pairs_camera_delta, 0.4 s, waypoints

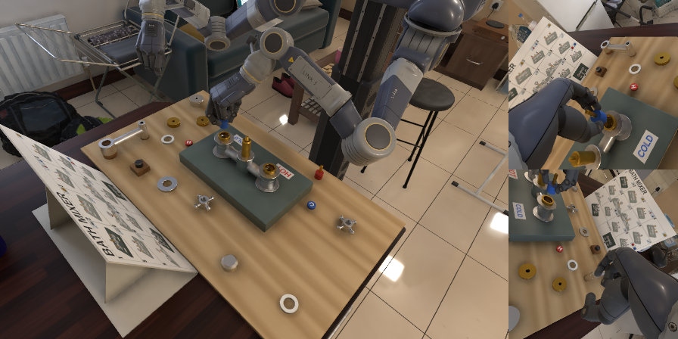R -278 -292 968, -7 69 72, 3 73 -69, 18, tips 16 24 106, 17 70 108, 6 44 74, -10 40 66, -21 39 60. L -80 -135 860, -9 69 72, 95 -15 27, 17, tips 15 -32 124, 24 -63 126, 6 -63 125, -10 -42 56, -22 -42 51. Base. Camera 713, 7 -68 -73

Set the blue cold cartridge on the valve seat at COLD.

R: position x=+0 y=+0 z=+0 grip=+1 thumb thumb_x=+0 thumb_y=+0 thumb_z=+0 index index_x=+0 index_y=+0 index_z=+0 middle middle_x=+0 middle_y=+0 middle_z=+0 ring ring_x=+0 ring_y=+0 ring_z=+0 little little_x=+0 little_y=+0 little_z=-1 | L: position x=+0 y=+9 z=+9 rotation rx=+0.1 ry=+0.1 rz=+0.2 grip=-14 thumb thumb_x=+1 thumb_y=-12 thumb_z=-3 index index_x=-1 index_y=+7 index_z=-2 middle middle_x=+0 middle_y=+4 middle_z=-2 ring ring_x=+1 ring_y=+1 ring_z=+1 little little_x=+1 little_y=+1 little_z=+1 | base forward=+0 left=+0 turn_left=+0.0
